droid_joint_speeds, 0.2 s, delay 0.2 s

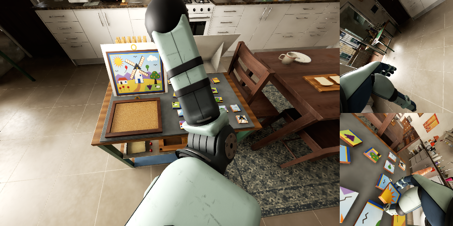R joints 139 11 -47 129 13 -29 108, 177 -490 65, 0 0 -100, -93 -36 0, 45, tips 13 12 104, 20 70 105, 5 70 105, -8 36 47. L joints 170 63 37 111 75 -8 -42, 453 379 261, 0 1 -100, -99 -15 0, 81, tips 13 10 103, 18 -89 104, 3 -89 105, -11 -90 102. Torso joints 634. Base. Head -53 55. Camera 96 -57 576, 34 -46 -82, -80 -60 0

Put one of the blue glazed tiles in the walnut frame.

[-0.01, -0.44, 0.35, 0.13, -0.04, 0.54, -0.61, 0.62, 0.000, 0.000, 0.000, 0.000, 0.000, 0.000, 0.000, 0.000, 0.000, 0.000, 0.000, 0.000, 0.00, 0.00, 0.00, 0.00, 0.00, 0.00, 0.00, 0.00, 0.000, 0.000, 0.000, 0.000, 0.000, 0.000, 0.000, 0.000, 0.000, 0.000, 0.000, 0.000, 0.000, 0.000, 0.000, 0.00, 0.00, 0.00]
